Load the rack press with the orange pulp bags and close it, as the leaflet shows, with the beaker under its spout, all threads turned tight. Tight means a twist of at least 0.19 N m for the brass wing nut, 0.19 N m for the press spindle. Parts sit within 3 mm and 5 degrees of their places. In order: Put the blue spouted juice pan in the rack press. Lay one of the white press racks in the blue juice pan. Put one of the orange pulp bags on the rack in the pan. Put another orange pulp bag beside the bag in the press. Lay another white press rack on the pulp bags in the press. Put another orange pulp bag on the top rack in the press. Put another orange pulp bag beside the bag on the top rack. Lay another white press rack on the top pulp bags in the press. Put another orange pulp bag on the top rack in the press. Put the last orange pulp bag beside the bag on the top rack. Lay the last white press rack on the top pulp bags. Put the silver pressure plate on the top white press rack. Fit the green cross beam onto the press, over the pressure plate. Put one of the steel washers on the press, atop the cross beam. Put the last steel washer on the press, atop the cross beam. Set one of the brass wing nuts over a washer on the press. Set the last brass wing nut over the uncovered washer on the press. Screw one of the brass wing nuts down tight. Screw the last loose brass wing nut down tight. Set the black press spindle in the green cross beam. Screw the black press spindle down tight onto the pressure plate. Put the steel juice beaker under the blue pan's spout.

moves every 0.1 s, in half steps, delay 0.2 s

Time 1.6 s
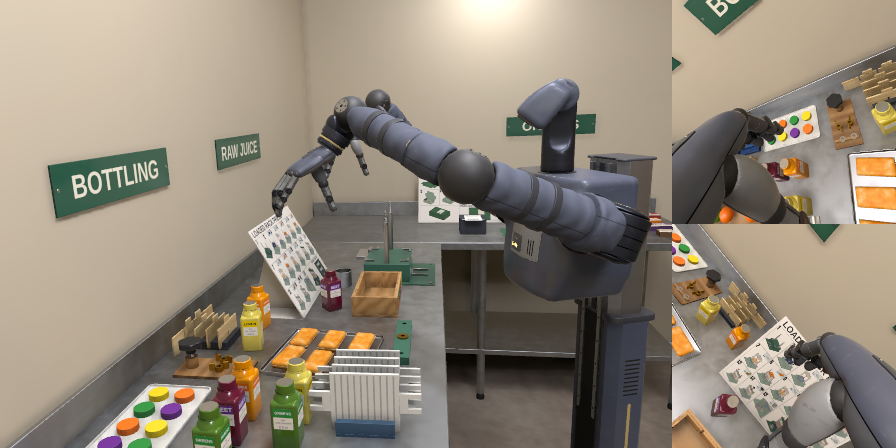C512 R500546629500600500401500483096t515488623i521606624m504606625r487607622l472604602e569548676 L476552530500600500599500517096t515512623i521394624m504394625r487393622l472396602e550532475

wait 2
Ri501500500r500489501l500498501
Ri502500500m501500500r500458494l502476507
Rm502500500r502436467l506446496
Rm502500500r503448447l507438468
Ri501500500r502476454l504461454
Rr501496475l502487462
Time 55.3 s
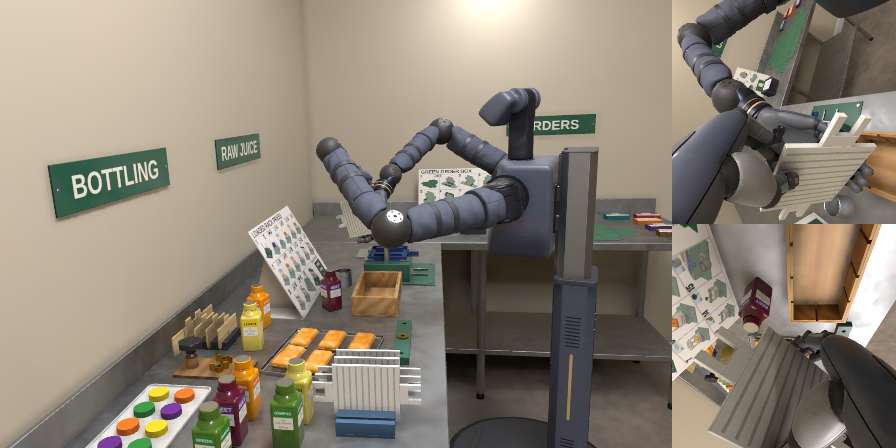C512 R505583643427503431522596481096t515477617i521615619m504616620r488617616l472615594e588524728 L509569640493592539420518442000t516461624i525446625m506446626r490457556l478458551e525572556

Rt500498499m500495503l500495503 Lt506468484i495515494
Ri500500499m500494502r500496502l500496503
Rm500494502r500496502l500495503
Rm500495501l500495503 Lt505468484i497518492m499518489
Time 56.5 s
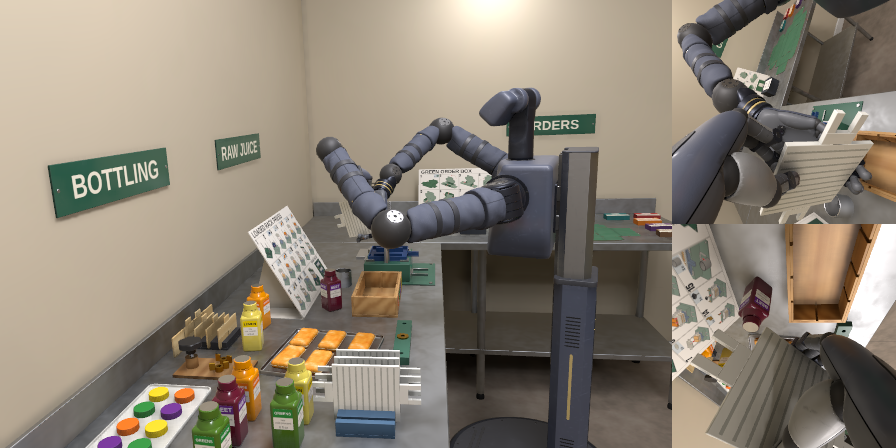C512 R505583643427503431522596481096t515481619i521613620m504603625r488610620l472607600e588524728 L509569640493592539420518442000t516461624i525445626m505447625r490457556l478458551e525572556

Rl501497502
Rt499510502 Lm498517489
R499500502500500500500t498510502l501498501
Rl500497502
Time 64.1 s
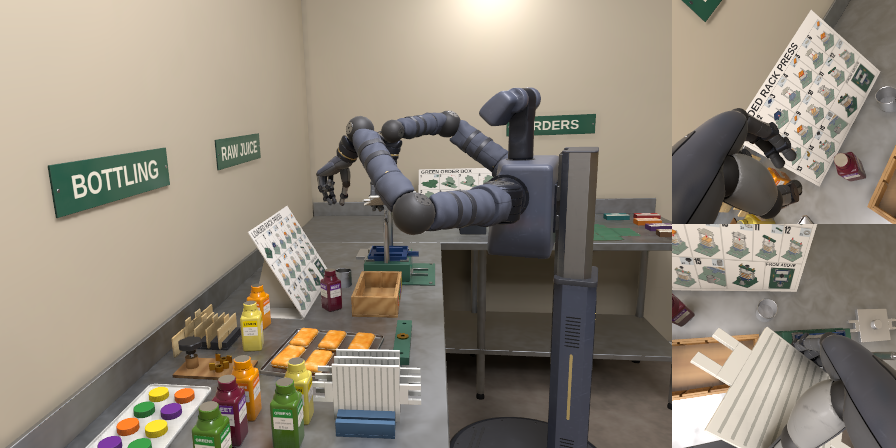C512 R534574669526589462434545560096t515481620i522612621m504602626r488608621l472605602e595517730 L492564616500600500575500434020t515471624i524436625m506435625r490460566l479461560e536560538

R504498501518466518500
R504498501518466518500
R504498501518466518500e516486503
R504498501517466520500
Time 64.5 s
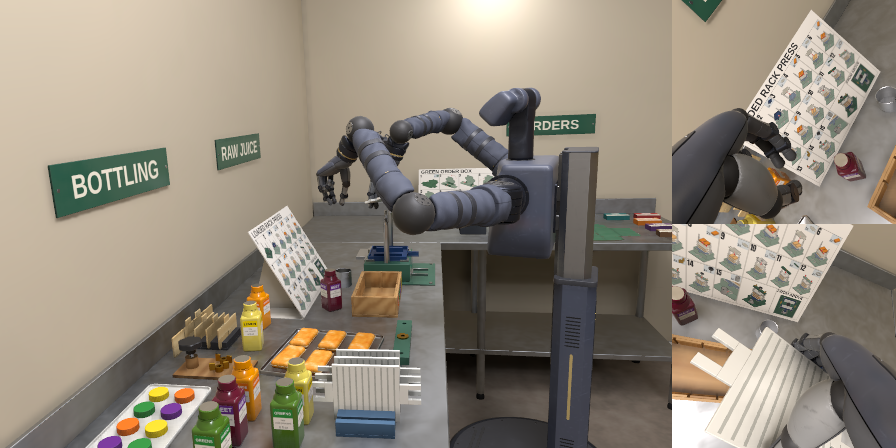C512 R534574670522596481415528545096t515481620i522612621m504602626r488608621l472605602e597515731 L492564616500600500575500434020t515471624i524436625m506435625r490460566l478461560e536560538

R505498506518466518500
R508498534512472514500
R509498566505482510500
R511504589500490506500e550520570
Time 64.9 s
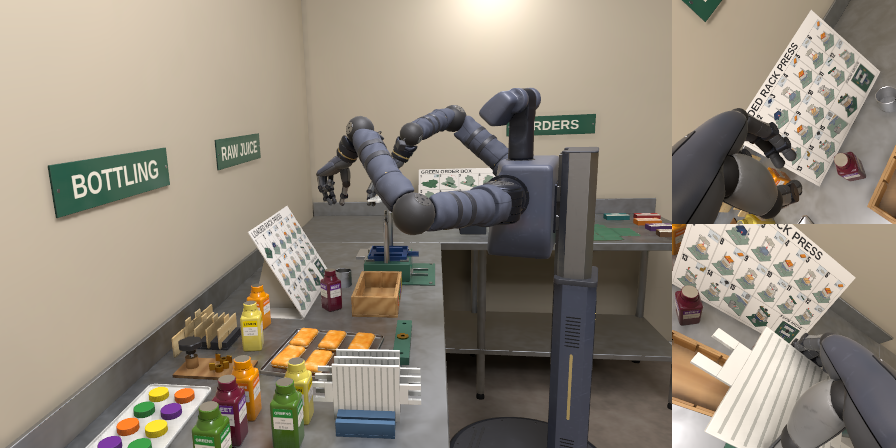C512 R534574672511599498404512524096t515481620i522612621m504602626r488608621l472605602e601514734 L493563616500600500575500434020t515471624i524436625m506435625r490460566l478461560e536560538

R510510599e551524566
R505514600500500500500e548530563
R504520595e545534558
R503530593e543536551
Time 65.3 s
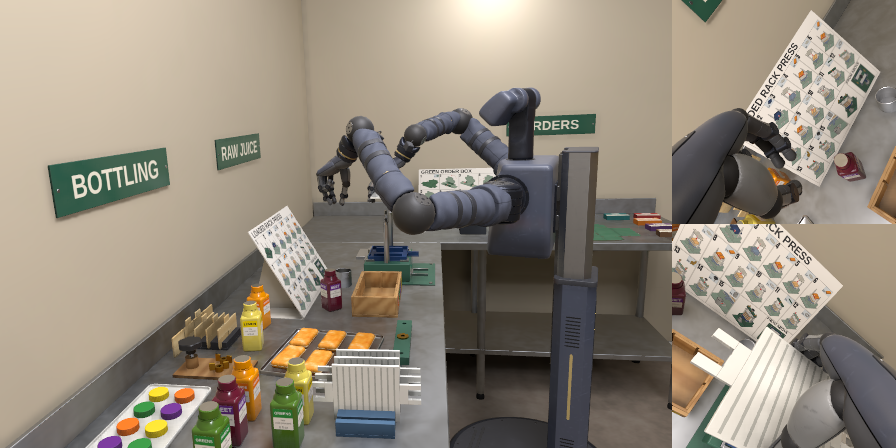C512 R536576691507600499402507518096t515481620i522612621m504602626r488608621l472605602e612519749 L493563616500600500575500434020t515471624i524436625m506435625r490460566l479461560e536560538

R503534587
R503524553t497510502r500494502
R500508519
L501500498
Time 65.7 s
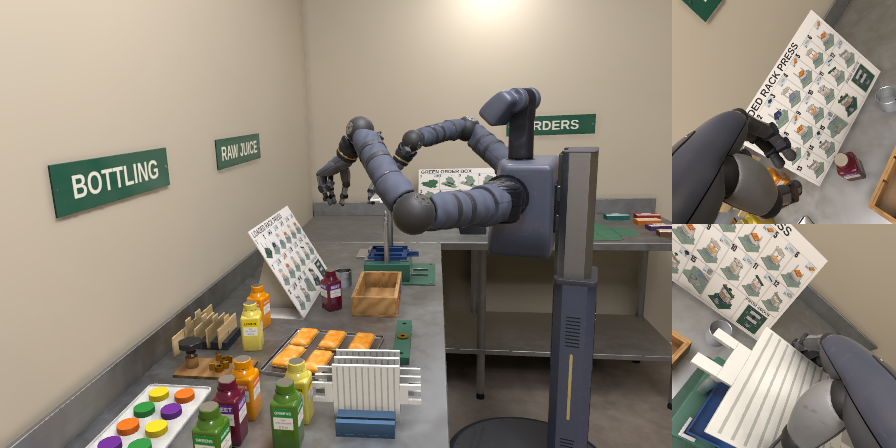C512 R537581708508600499402508518096t515481620i522612621m504602626r488608621l472605602e619525757 L493564616500600500575500434020t515471624i524436625m506435625r490460566l479461560e536560538

hold
hold
hold
hold
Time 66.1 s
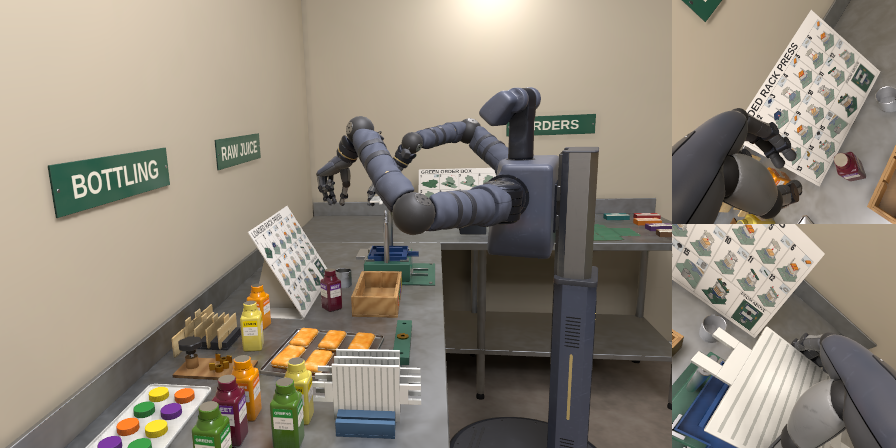C512 R536582710508600500402508518096t516481620i522612621m504602626r488608621l472605602e620526758 L493564616500600500575500434020t515471624i524436625m506435625r490460566l479461560e536560538

R500498500 L501498502
R500498500
L500500500
hold
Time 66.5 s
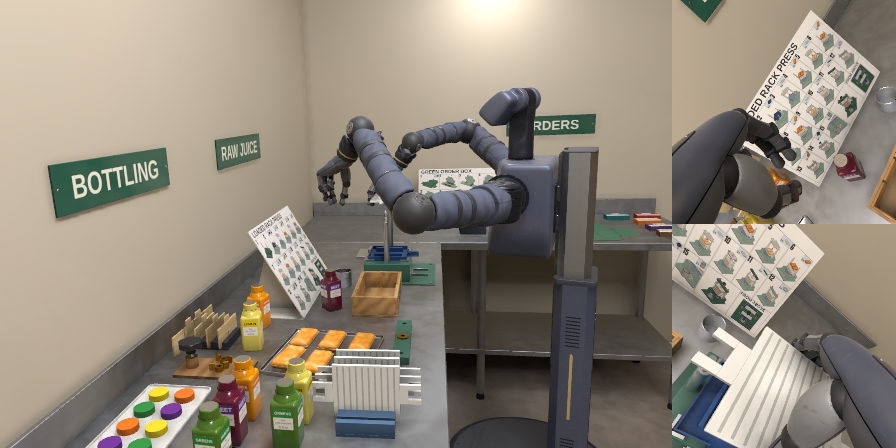C512 R537582711508600500402508518096t516481620i522612621m504602626r488608621l472605602e620526758 L493563617500600500575500434020t515471624i524436625m506435625r490460566l478461560e535560538

hold
R500512500502500501500
R500528500504500499500
R500542500504498499500
R498548499
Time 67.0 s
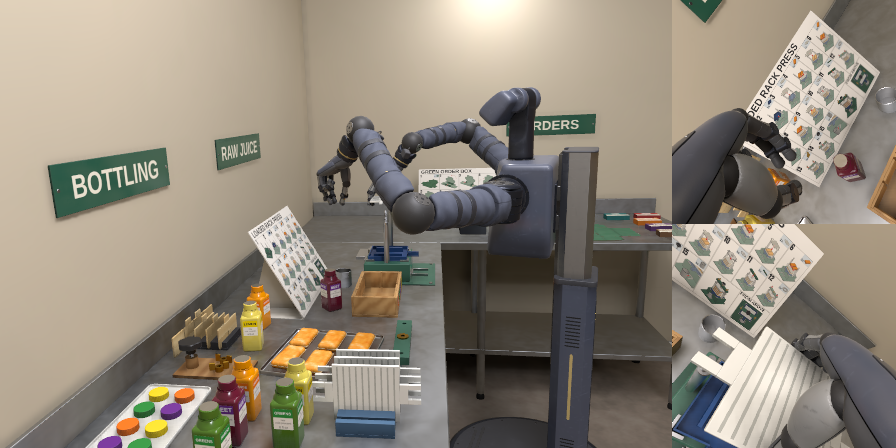C512 R537584711508600501402507518096t516481620i522612621m504602626r488608621l472605602e619527758 L493563617500600500575500434020t515471624i524436625m506435625r490460566l478461560e535560538

R500550500502500501500
R500548500t495510502l499502499e489512501
R501538498e492508500
R501526498e494508500
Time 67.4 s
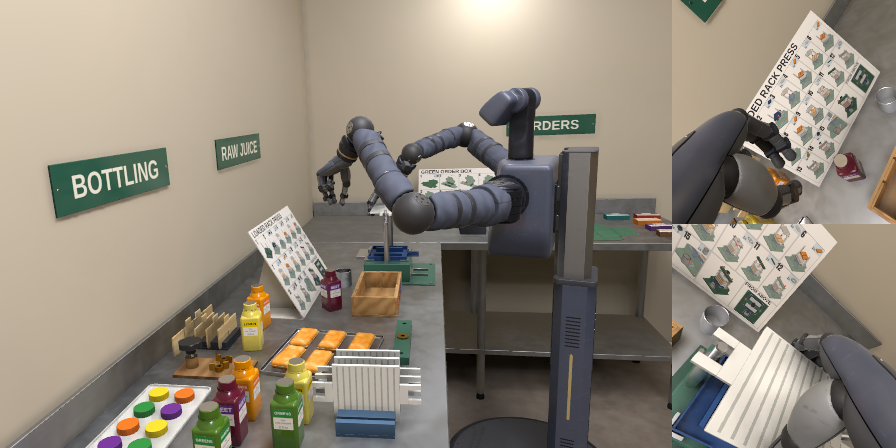C512 R536593711508600503402507518096t516481620i522612621m504602626r488608621l472605602e617530759 L493563617500600500575500434020t515471624i524436625m506435625r490460566l478461560e535560538

R502522501l500498502e495508503
R502520501
R500512500
R500504500m501493500l500501499
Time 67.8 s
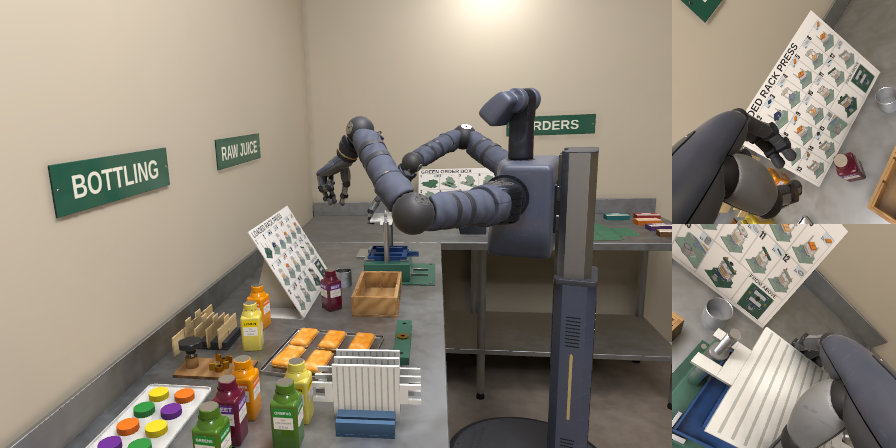C512 R536600711508600503402507518096t515482620i522612621m504602626r488608621l472607601e615532759 L493563617500600500575500434020t515471624i524436625m506435625r490460566l478461560e535560538

hold
hold
R500528500
R500558500
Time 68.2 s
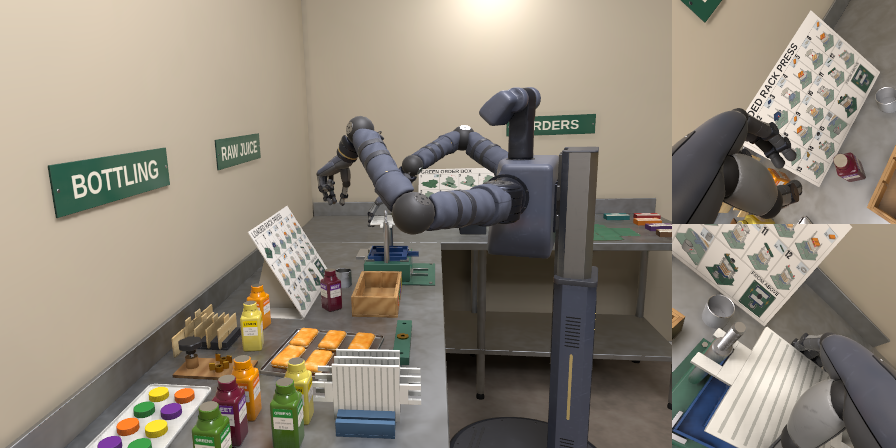C512 R536602711508600503402507518096t515482620i522612621m505601626r488608621l472606601e615533759 L493563617500600500575500434020t515471624i524436625m506435625r490460566l478461560e536560538

R500572500
R500572500e481530500
R500570500e481530500 Le502496499
R500566500e481534500
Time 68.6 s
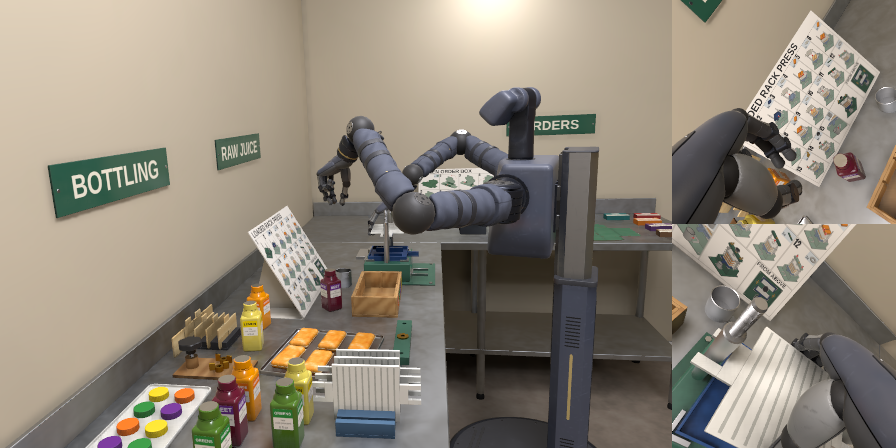C512 R536614711508600503402507518096t515482620i522612621m505601625r488608621l472607600e611539760 L493564617500600500575500434020t515471624i524436625m506435625r490460566l478461560e535560538

R502550501e487530502
R502532501e493518502
R500514500
hold
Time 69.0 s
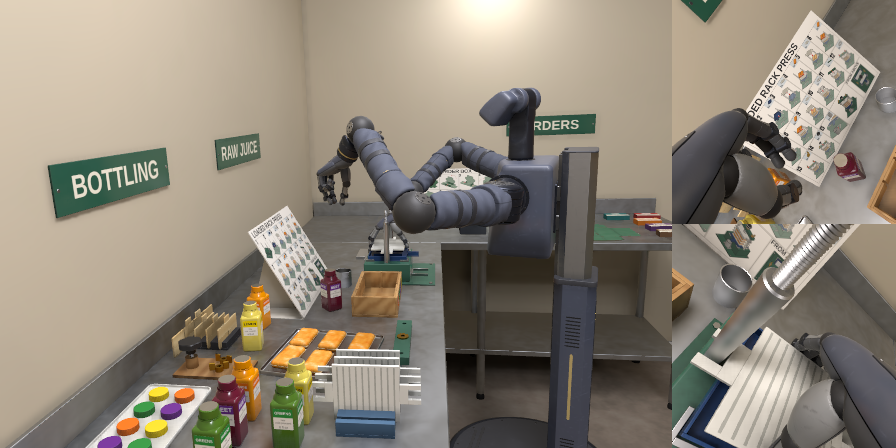C512 R536626711507600503402507518096t515482620i522612621m505601625r488608621l472607600e608545760 L493563617500600500575500434020t515471624i524436625m506435625r490460566l478461560e536559538

hold
hold
R502500501
R502488501
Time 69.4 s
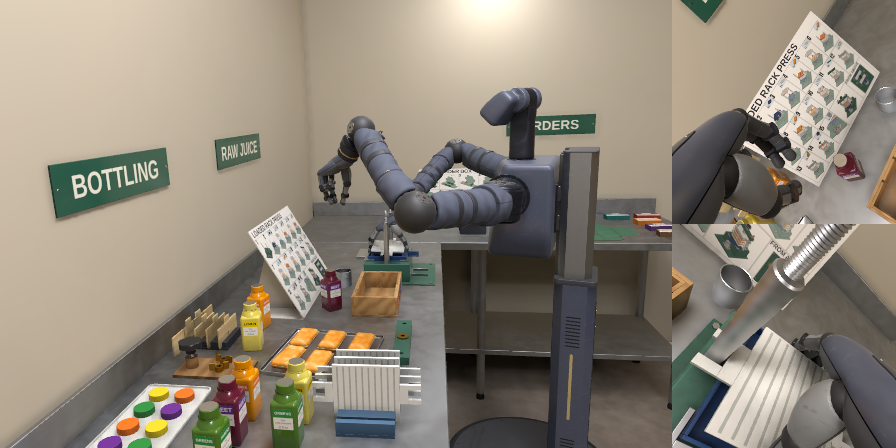C512 R536626711505600504402505518096t515482620i521612621m505601625r488608621l472607600e608545760 L493563616500600500575501434020t515471624i524436625m506435625r490460566l478461560e536559538

R499478502
R500474500
R501482498
hold
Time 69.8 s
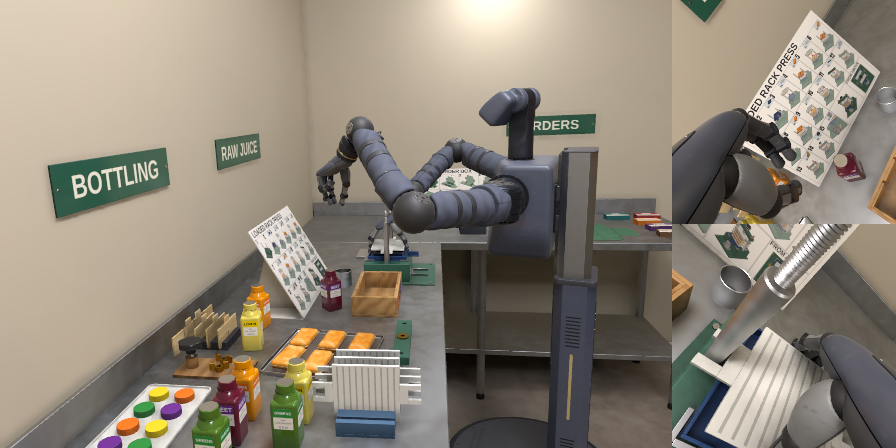C512 R536623711507600503402507518096t515482620i522612621m505601625r488608621l472607600e609543760 L492564617500600500575500434020t515471624i524436625m506435625r490460566l479461560e536559538

hold
hold
hold
R502506501
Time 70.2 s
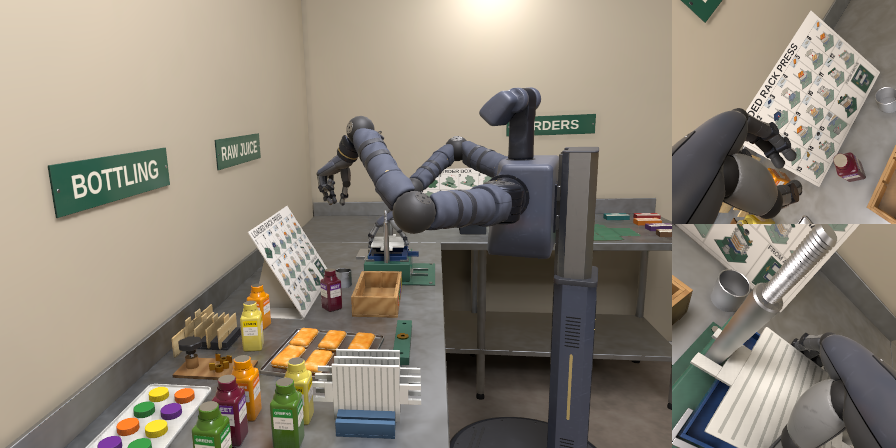C512 R536622711508600503402507518096t515482620i522612621m505601625r488608621l472607600e609543760 L493563617500600500575500434020t515471624i524436625m506435625r490460566l478461560e536559538

R502514501498500499500t497509502i500493502m500494501
R500518500498502499500
R499516502
R502516501
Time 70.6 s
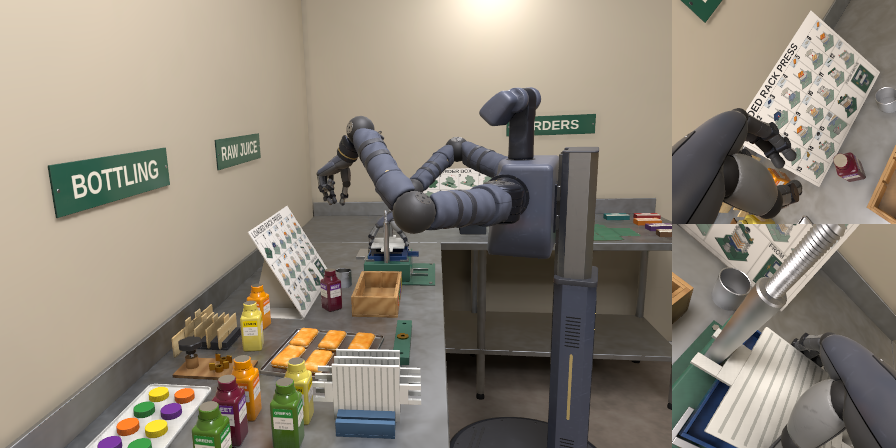C512 R536624711508600502402507518096t515482620i522611620m505602625r488608621l472607600e609544760 L493563617500600500575500434020t515471624i524436625m506435625r490460566l478461560e536559538

R502514501
R502514501498500499500
hold
hold
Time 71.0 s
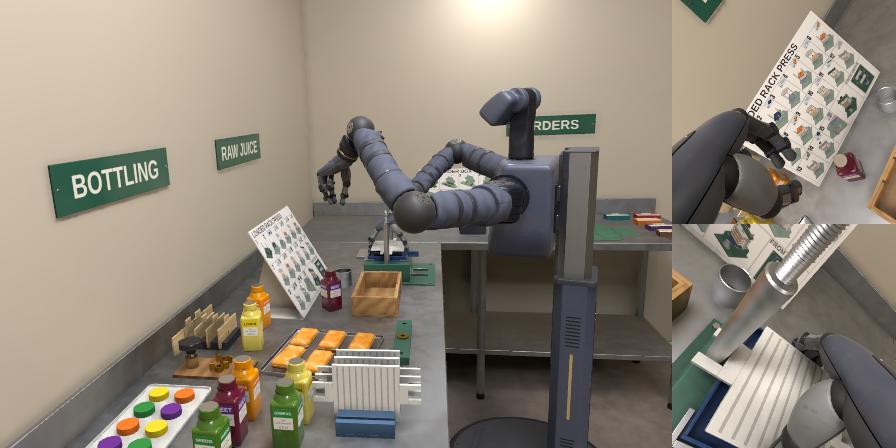C512 R536626711506600503402506519096t515482620i521611620m504602626r488609621l472607600e609546761 L493563616500600500575501434020t515471624i524436625m506435625r490460566l478461560e536559538

R502500501e499490496
R502490501
R500480500
R500474500
